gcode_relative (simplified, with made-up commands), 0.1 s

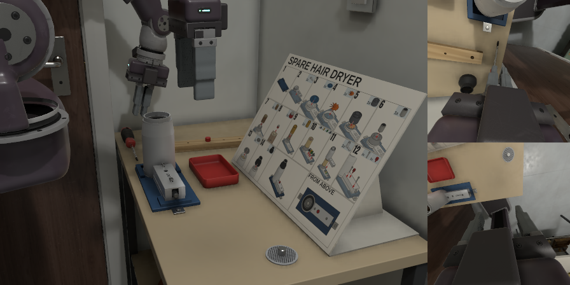R 316 -192 286, 1 0 -100, -25 -97 0, 71. L 425 241 123, -24 7 -97, -93 27 26, 9. Base. Camera -19 -718 429, 54 77 -35, 82 -57 0

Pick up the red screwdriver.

T2 G91 G1 X-0.7 Y12.3 Z-9.4 A-0.3 B-1.1 C0.0 S22.1
